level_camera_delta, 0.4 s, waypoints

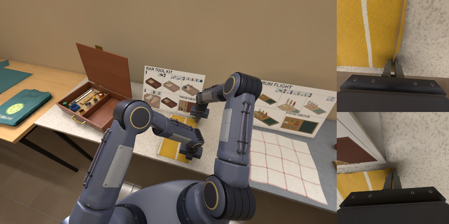R 199 746 542, 0 100 0, 95 0 -30, 2. L 113 744 284, -1 100 0, 96 1 -30, 8. Base. Head -14 50. Camera 765, 0 77 64, 100 0 0

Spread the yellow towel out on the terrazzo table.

R501500500500500501516 L501501501500500500510 B500500500
